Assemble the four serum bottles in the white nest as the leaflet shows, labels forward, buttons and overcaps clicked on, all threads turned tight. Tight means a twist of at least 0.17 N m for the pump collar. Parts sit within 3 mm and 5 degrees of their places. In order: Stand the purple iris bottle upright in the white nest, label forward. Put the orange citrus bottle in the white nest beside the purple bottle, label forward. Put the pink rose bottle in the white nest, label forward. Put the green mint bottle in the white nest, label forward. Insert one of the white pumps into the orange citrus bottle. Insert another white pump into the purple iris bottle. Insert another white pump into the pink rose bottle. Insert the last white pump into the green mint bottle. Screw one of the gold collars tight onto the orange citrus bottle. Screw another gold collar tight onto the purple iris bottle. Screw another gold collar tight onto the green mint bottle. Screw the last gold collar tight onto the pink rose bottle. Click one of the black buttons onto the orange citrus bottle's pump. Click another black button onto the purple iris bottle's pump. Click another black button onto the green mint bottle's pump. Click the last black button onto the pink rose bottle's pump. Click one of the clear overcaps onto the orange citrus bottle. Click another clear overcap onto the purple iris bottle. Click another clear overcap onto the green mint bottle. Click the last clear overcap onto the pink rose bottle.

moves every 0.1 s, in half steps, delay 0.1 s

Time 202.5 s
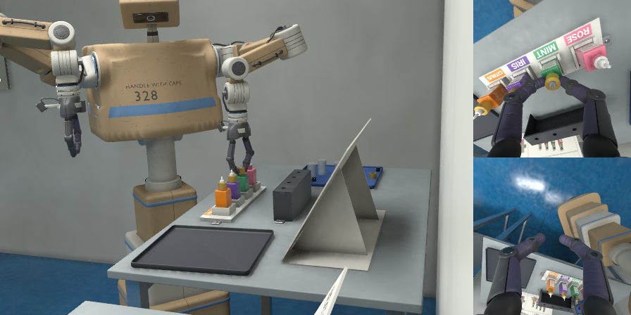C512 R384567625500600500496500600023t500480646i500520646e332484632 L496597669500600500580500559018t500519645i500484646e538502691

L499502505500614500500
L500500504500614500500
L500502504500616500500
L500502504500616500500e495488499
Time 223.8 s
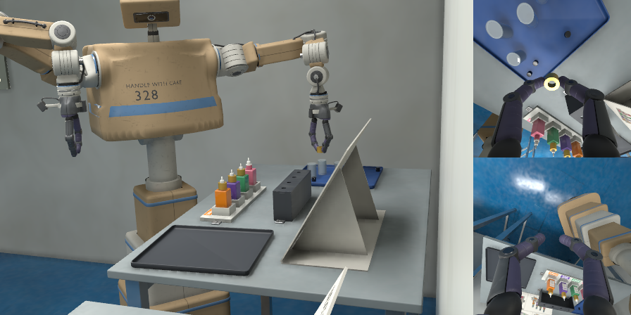C512 R384567626500600500496500600023t500480646i500520646e332484632 L559589701501600499552499414018t500517646i500482646e566508753

L366474471500440504500e484444417
L367478470500440504500e476446403
L366484471500440504500
L366488471500442504500
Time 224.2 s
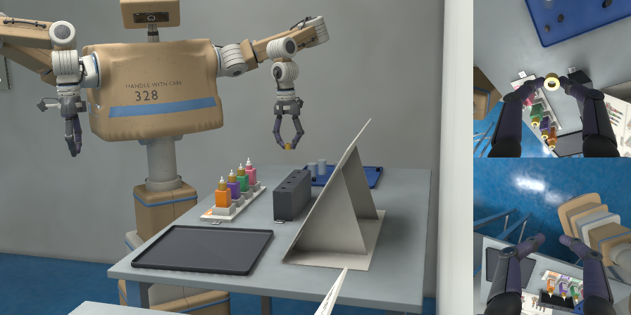C512 R384567625500600500496500600023t500480646i500520646e332484632 L529584694501600499586498448018t500517646i500482646e561494731

L371496473500444504500
L380504477502446503500
L410514485502460503500e443494410
L445520493500476504500
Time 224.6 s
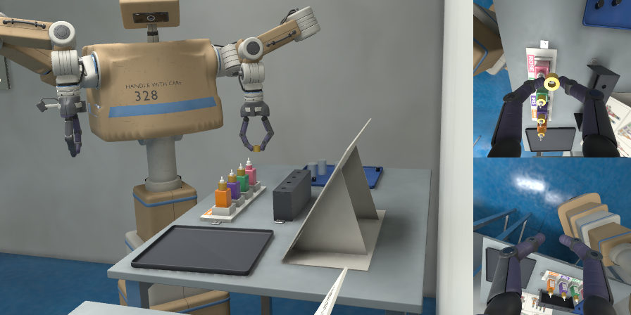C512 R384567625500600500496500600023t500480646i500520646e332484632 L507584689501600500598499480018t500517646i500482646e551490711

L474516499499488503500
hold
hold
hold
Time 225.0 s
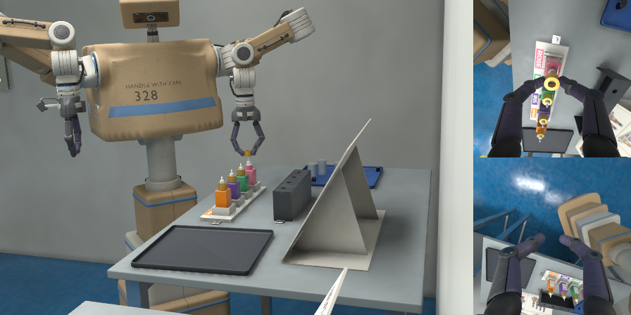C512 R384567625500600500496500600023t500480646i500520646e332484632 L502587688500600500599499488018t500517646i500482646e546491703

hold
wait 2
L502500503
hold
L502498503
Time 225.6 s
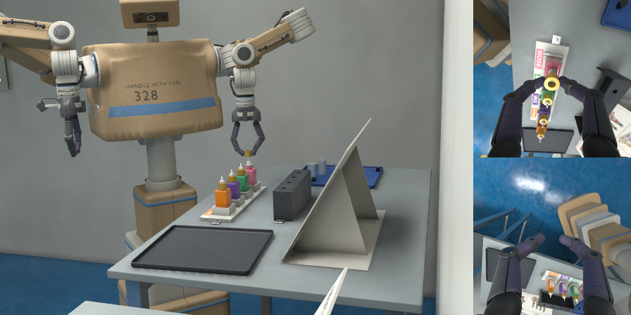C512 R384567625500600500496500600023t500480646i500520646e332484632 L503587688500600500599500487018t500517646i500482646e546491703

hold
hold
L501510502
L501522502
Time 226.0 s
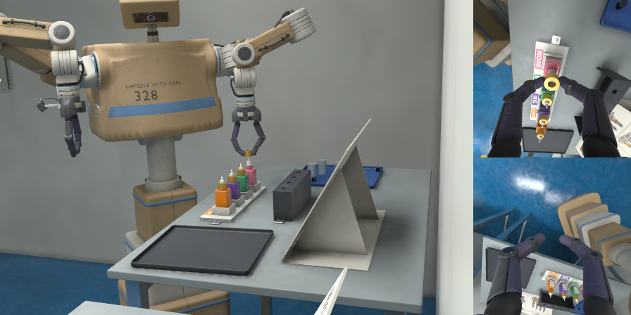C512 R384567625500600500496500600023t500480646i500520646e332484632 L503588688500600500599500487018t500517646i500482646e546492703

L501526502
L499524503500494500500
L500516504500462500500
L500508504498428501500
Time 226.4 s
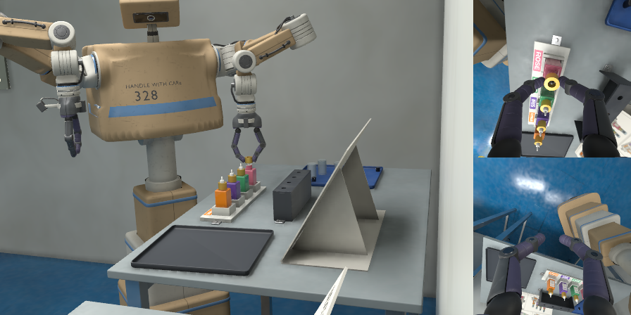C512 R384567625500600500496500600023t500480646i500520646e332484632 L503593688500600500600500492018t500517646i500482646e546496701

L499504503498406501500e500500500
L499504503500400500500
L501504502500398500500
L501506502500398500500
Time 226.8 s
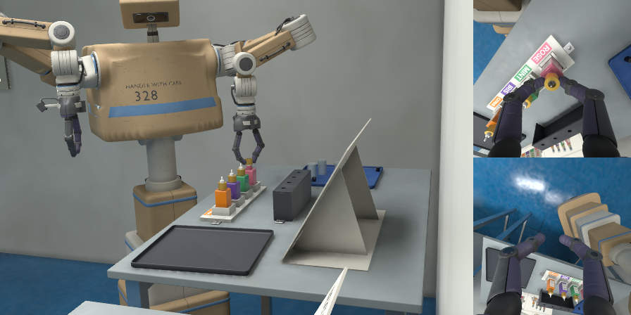C512 R383567625500600500496500600023t500480646i500520646e332484632 L503594688500600500577500564018t500518646i500483646e546497701

L501508502500410500500
L501508502500426500500
L499502503500456500500
hold
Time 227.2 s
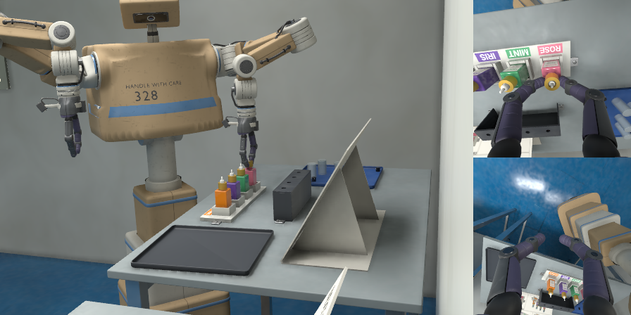C512 R384567625500600500496500600023t500480646i500520646e332484632 L503596688500600500536500593018t500518646i500483646e546498700

hold
hold
L502502503
L502506503500506500500
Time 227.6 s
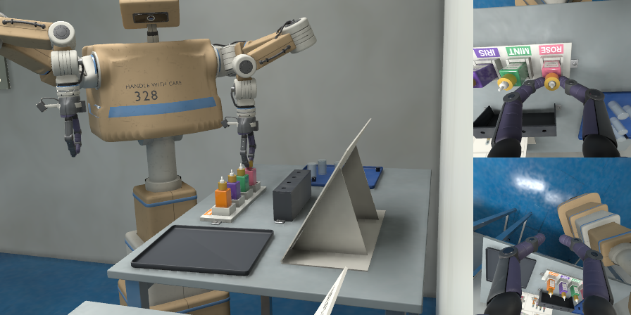C512 R384567625500600500496500600023t500480646i500520646e332484632 L503596688500600500534500594018t500518646i500483646e546499700

L501506502500534500500e498500497
L499502503500566500500
L499500503500592500500
L499502503498608501500
